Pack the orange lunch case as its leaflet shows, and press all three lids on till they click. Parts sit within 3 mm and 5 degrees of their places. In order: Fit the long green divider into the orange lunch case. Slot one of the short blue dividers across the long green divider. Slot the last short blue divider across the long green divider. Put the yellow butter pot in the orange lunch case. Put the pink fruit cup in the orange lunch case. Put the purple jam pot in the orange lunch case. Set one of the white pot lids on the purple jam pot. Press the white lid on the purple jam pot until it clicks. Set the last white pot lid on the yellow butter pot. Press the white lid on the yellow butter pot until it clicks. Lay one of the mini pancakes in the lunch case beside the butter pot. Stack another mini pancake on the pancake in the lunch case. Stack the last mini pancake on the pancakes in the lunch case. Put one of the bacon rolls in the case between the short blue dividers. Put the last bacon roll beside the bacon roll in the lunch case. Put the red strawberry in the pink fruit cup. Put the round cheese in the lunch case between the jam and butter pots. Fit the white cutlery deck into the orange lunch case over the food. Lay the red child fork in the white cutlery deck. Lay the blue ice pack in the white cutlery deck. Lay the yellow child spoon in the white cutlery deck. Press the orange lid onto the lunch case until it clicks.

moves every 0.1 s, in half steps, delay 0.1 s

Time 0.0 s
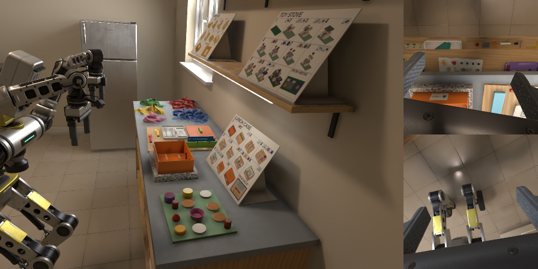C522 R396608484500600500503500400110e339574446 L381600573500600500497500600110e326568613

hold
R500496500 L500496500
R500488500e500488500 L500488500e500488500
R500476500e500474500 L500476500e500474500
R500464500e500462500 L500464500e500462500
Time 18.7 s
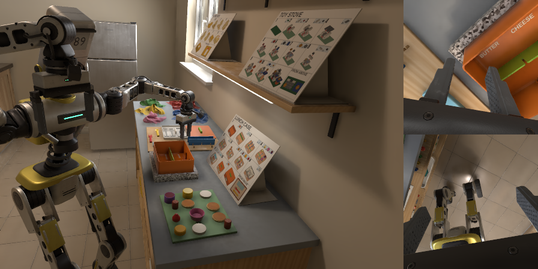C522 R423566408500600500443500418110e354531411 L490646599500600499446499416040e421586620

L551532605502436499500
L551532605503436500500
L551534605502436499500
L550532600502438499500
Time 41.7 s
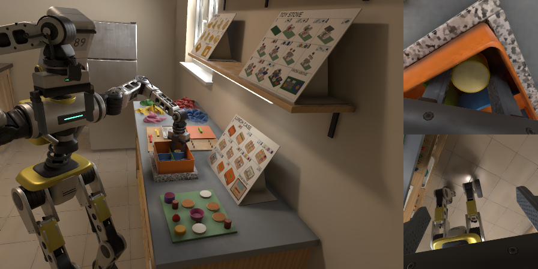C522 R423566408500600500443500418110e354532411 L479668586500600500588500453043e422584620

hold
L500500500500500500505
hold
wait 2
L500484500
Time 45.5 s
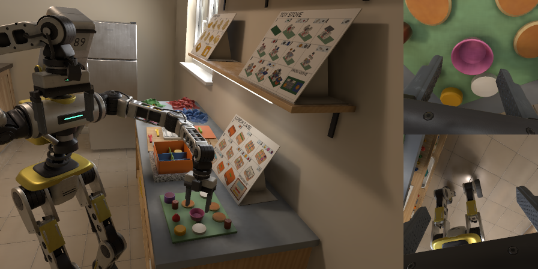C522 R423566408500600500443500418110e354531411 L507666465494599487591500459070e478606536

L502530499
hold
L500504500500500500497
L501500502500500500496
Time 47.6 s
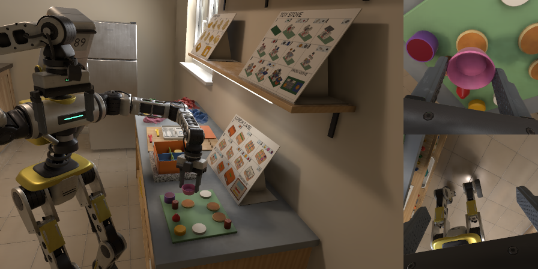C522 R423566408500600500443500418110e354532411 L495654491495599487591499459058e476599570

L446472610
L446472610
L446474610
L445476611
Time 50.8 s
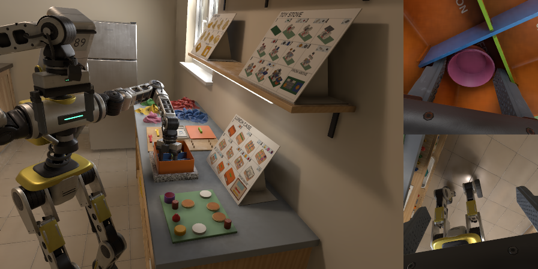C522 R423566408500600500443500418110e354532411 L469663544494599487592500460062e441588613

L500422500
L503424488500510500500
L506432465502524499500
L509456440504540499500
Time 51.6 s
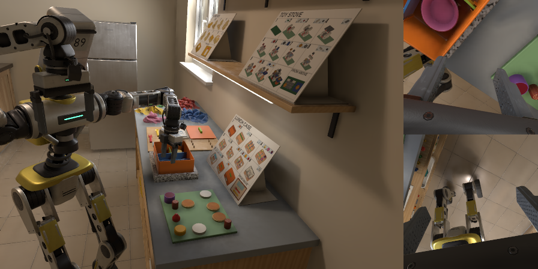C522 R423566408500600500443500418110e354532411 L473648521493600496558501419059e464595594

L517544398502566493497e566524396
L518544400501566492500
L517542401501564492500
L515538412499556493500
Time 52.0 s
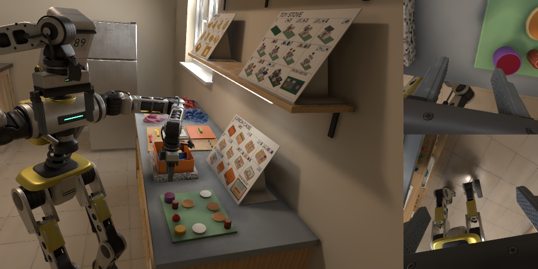C522 R423566408500600500443500418110e354532411 L477657499497600500513501401056e476600571

L512530430498546494500
L508520455498530497500
L504508482499512498500
hold
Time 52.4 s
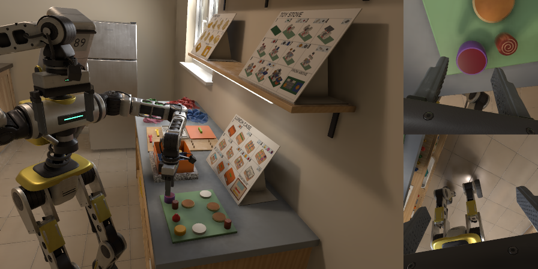C522 R423566408500600500443500418110e354532411 L479662489499600500489500401056e478603561

hold
hold
L500512500500510500500
L500524500500522500500
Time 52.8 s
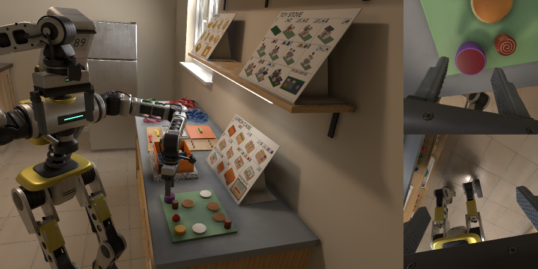C522 R423566408500600500443500418110e354532411 L479662489500600500486500401056e478603561

L500534500500520500500
L500536500500512500500
L500530500
L500522500
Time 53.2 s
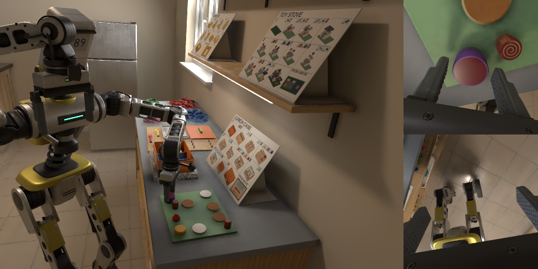C522 R423566408500600500443500418110e354532411 L479670489500600500476500403056e478606560

hold
L500504500499500498497
hold
L500500500500500500497
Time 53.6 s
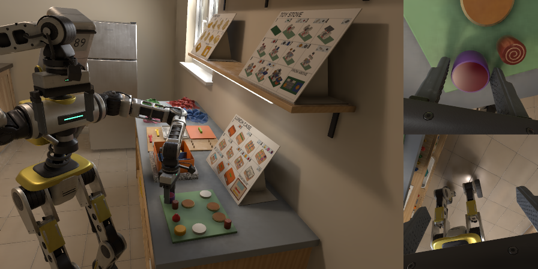C522 R423566408500600500443500418110e354532411 L479671489500600500476500403053e477607560

hold
L500500500500500500497
L500500500
L500500500500500500497
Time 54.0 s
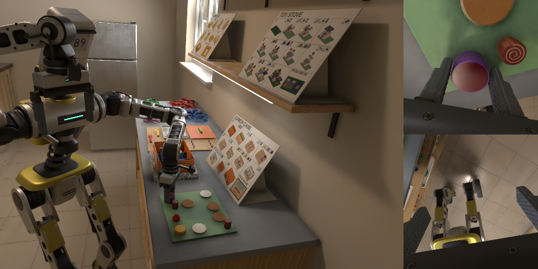C522 R423566408500600500443500418110e354532411 L479671489500600500476500403047e477607560

hold
L500500500500500500497
hold
L500494500
L501466507
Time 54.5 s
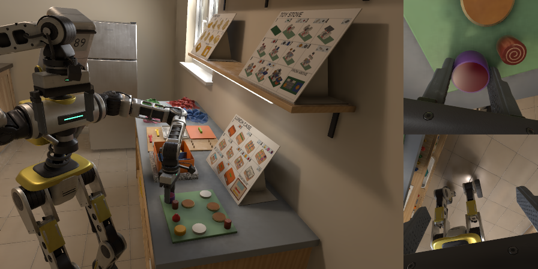C522 R423566408500600500443500418110e354532411 L479671489500600500476500403043e477607560

L504436522500504500500
L511430557500508500500
L515438592500512500500
L519446612500514500500
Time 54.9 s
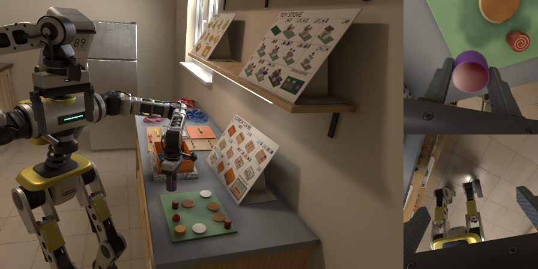C522 R423566408500600500443500418110e354532411 L481657501501600500471500404043e475600573

L519452617501516502500
L521456618501516502500
L521458618500516500500
L520466621500516500500
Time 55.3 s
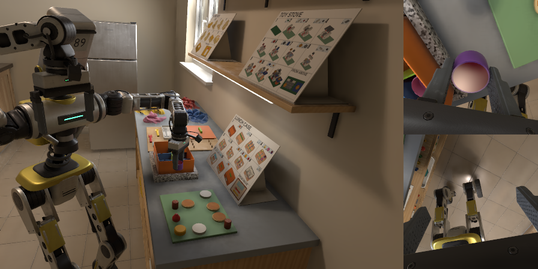C522 R423566408500600500443500418110e354532411 L485647526500600499460500409043e463594595

L521476618501516502500
L517488601503514500500
L513496576502510499500
L508500539500506500500
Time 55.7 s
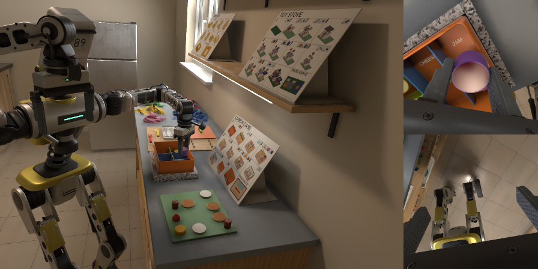C522 R423566408500600500443500418110e354532411 L488644548500600500451500413043e449590608

L503500513
hold
hold
L500518500
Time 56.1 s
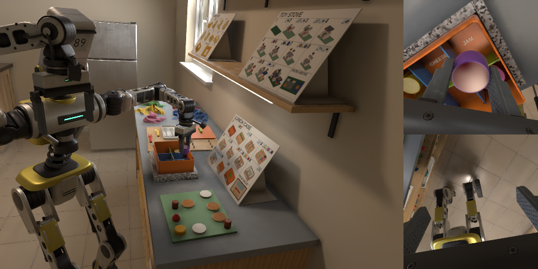C522 R423566408500600500443500418110e354532411 L489644550500600500450500414043e448590609

L500538500
L501552502
L500558500
L500560500
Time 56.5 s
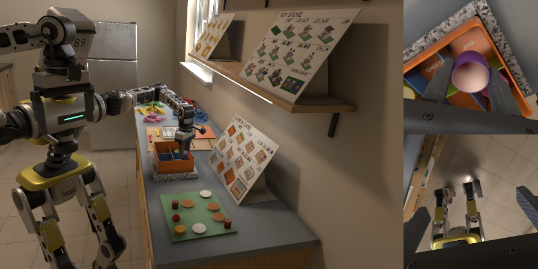C522 R423566408500600500443500418110e354532411 L489654550500600500450500414043e448590609

L502558499
L500550500
L500538500
L500526500
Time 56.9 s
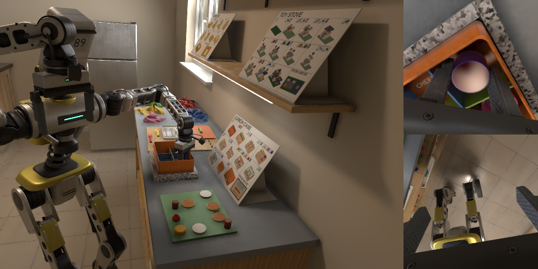C522 R423566408500600500443500418110e354532411 L489665550500600500450500414043e450591607

L500520500
hold
hold
hold
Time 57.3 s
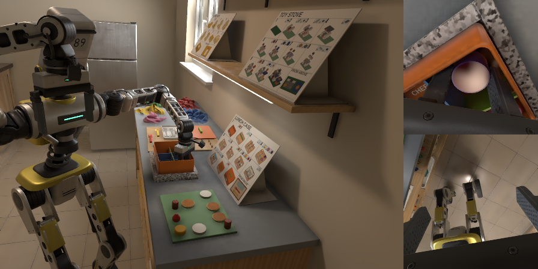C522 R423566408500600500443500418110e354532411 L489668550500600500450500414043e450592607

L500500500500500500505
hold
hold
hold
L500484500
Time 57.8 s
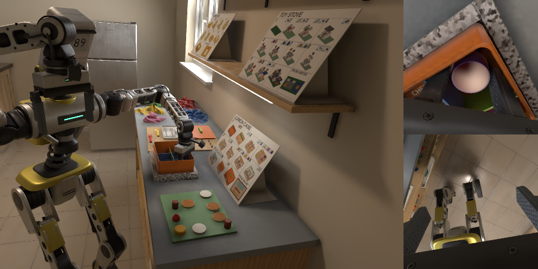C522 R423566408500600500443500418110e354532411 L489668550500600500450500414048e450592607

L500456500
L498432501
L500420500
L503424485
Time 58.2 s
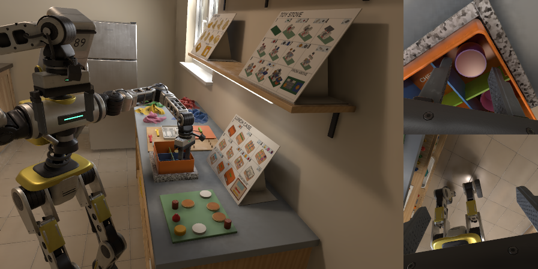C522 R423566408500600500443500418110e354532411 L489655550500600500450500413048e448590609

L508436461499500498500
L514462431499502496500
L521492403498502494500e570514440
L523514386496502495515e577514423
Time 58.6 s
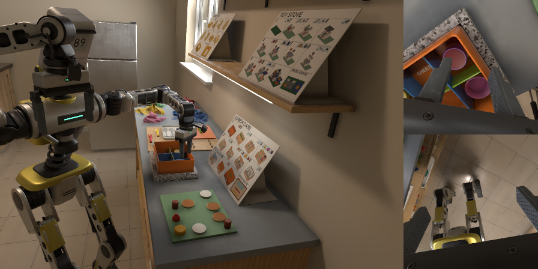C522 R423566408500600500443500417110e354531411 L492646536503600499449500414048e458592601

L523520383496502495500e572512414
L523522383495502494500e563518411
L523520383495502494500
L523522383495502494500
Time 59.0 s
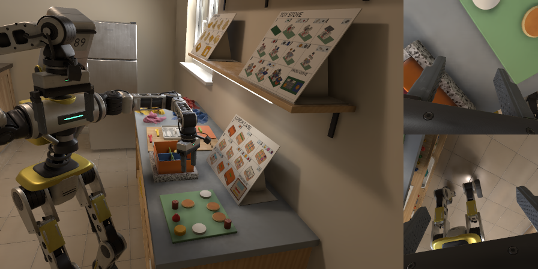C522 R423566408500600500443500418110e354532411 L497650510506600496448500415063e472596581

L523520383495502494500
L523520383497502492500
L523520383497504492500
L523520383495504494500
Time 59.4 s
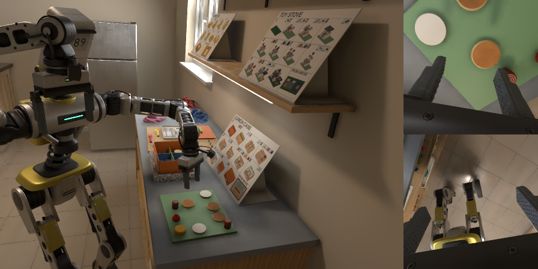C522 R423566408500600500443500418110e354532411 L502655485511599494446500416063e479599558

L525520385495502494500
L523522386495502494500
L523522386495502494500
L523518399495502494500
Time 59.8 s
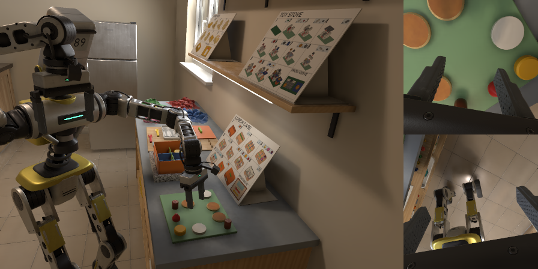C522 R423566408500600500443500418110e354532411 L507659460515598490445500417063e478602534

L519514420496502495500
L512508450496502495500
L507504479
hold
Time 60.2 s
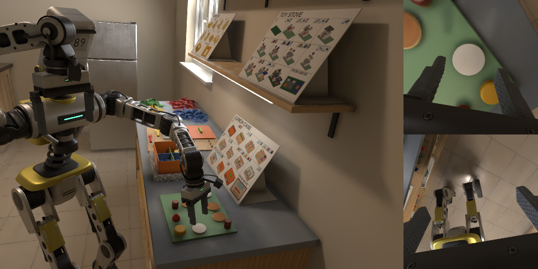C522 R423566408500600500443500418110e354532411 L510661448517598488444500417063e475603521

hold
hold
hold
L500518503
L500538503
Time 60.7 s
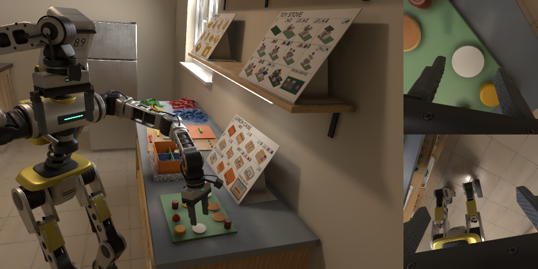C522 R423566408500600500443500418110e354532411 L510661448518598488444500417063e475603522

L501546502
L500542500
L501534502
L500522500
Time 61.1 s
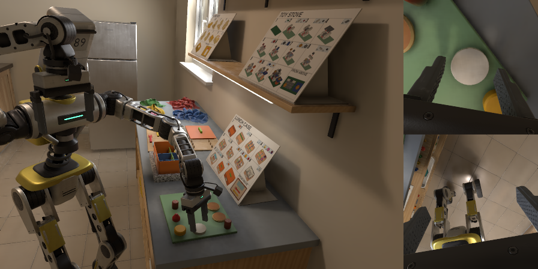C522 R423566408500600500443500418110e354532411 L510671448517598488444500417063e473608521

L500510500
L500502500500500500497
hold
L500500500500500500497
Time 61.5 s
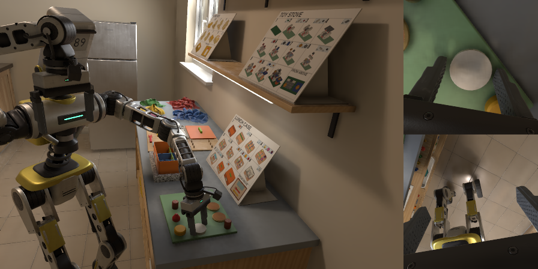C522 R423566408500600500443500418110e354532411 L510673448517598488444500417060e473608521

hold
L500500500500500500497
hold
L500500500500500500497
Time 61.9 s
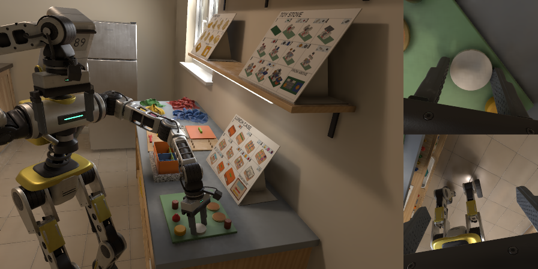C522 R423566408500600500443500418110e354532411 L510673448517598488444500417054e473608521

hold
L500500500500500500497
hold
L500494500
L499468508
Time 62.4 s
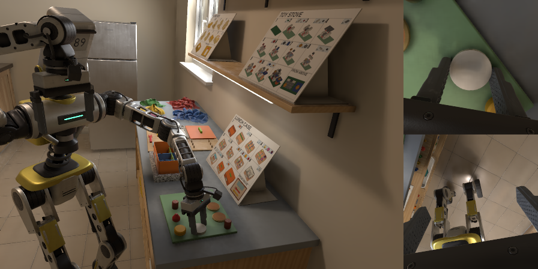C522 R423566408500600500443500418110e354532411 L510673448517598488444500417050e473608521

L496442524
L488442560
L481456596
L478468616
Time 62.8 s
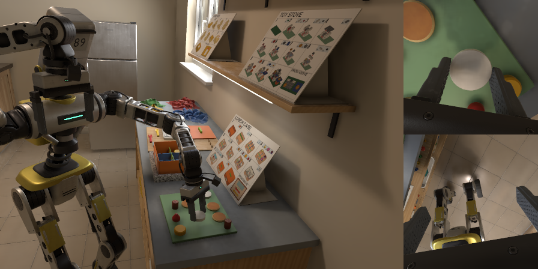C522 R423566408500600500443500418110e354532411 L508661460518598488444500417050e478603536

L476474620e508482628
L473478622e497480624
L474478624e486478622
L474480624
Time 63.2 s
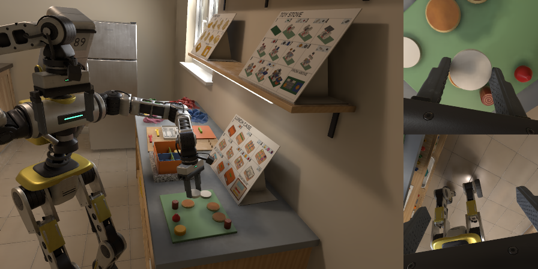C522 R423566408500600500443500418110e354532411 L502656486518598488444500417050e478599564

L476478622
L476478622
L476480622
L473480622
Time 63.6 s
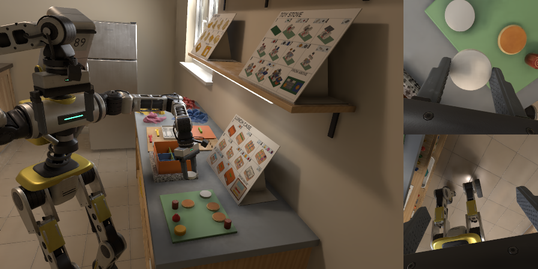C522 R423566408500600500443500418110e354532411 L497651513518598488444500417050e468595589

L473478622
L476480622
L476486620
L480492602
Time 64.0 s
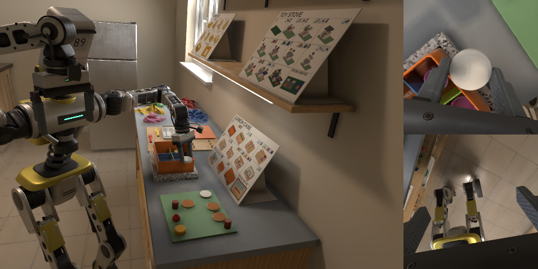C522 R423566408500600500443500418110e354532411 L491647539518598488444500417050e448590609

L484496578
L490498543
hold
hold
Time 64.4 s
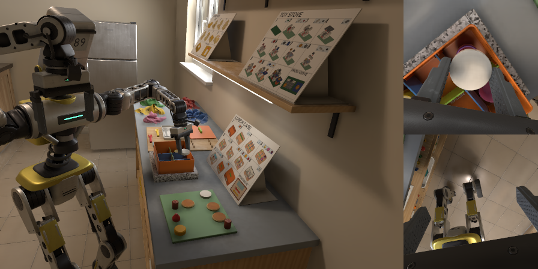C522 R423566408500600500443500418110e354532411 L489646549517598488444500417050e437587615

hold
L502520503
L502542503
L503554500
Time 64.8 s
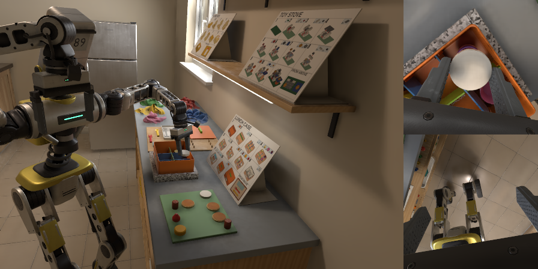C522 R423566408500600500443500418110e354532411 L489650550517598488444500417050e438587614

L502558499
L500552500
L498540501
L500528500
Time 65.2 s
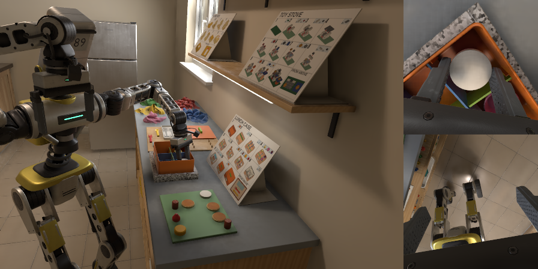C522 R423566408500600500443500418110e354532411 L489661550517598488444500417050e440587613

L500518500
L500510500
hold
hold
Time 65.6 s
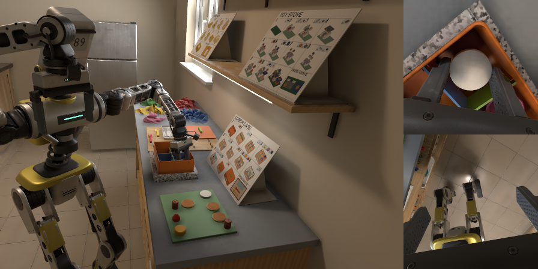C522 R423566408500600500443500418110e354532411 L489663550518598488444500417050e441588613

L500504500501500502503
hold
L500500500
L500484500
L500470500
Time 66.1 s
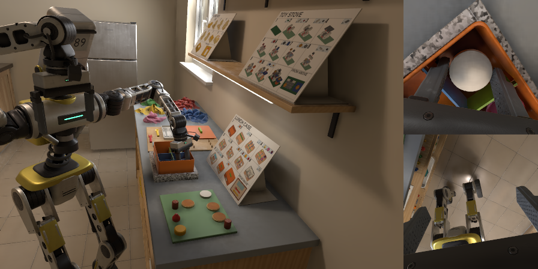C522 R423566408500600500443500418110e354532411 L489664550517598489444500417053e441588613

L500476500
hold
hold
hold
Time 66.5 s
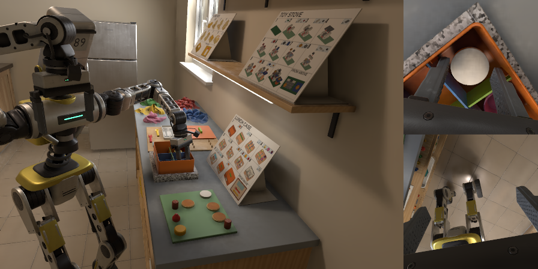C522 R423566408500600500443500418110e354532411 L489660550517598489444500417053e440587613

L498502501500500500471
hold
L500500500
hold
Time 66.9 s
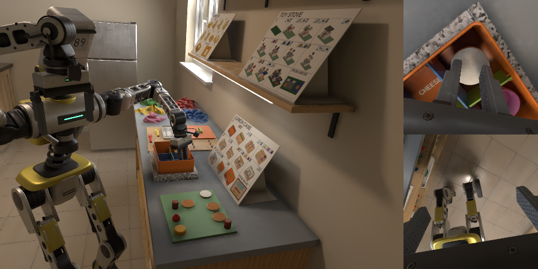C522 R423566408500600500443500418110e354532411 L489660550517598489444500417024e440587613

L500500500504500505500
L500504500511500517500
L499504498514500522500
L499504498514498522500
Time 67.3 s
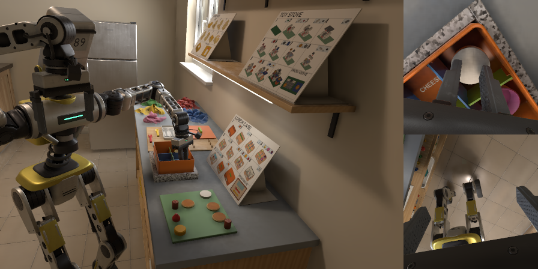C522 R423566408500600500443500418110e354532411 L489660550507600495444500417024e445589610

L498506501512500516500
L498512501506500508500
L500512500
L500506500
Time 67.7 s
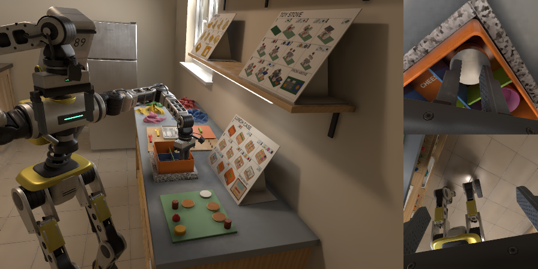C522 R423566408500600500443500418110e354532411 L489662550500600500444500417024e449591608

hold
hold
L500512500
L500516500
L500520500
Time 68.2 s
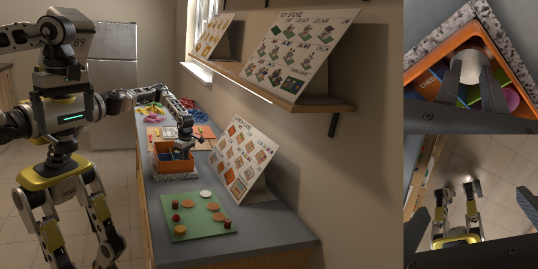C522 R423566408500600500443500418110e354532411 L489662550500600500444500417024e449591608

L498524501
L500526500
L500530500
hold
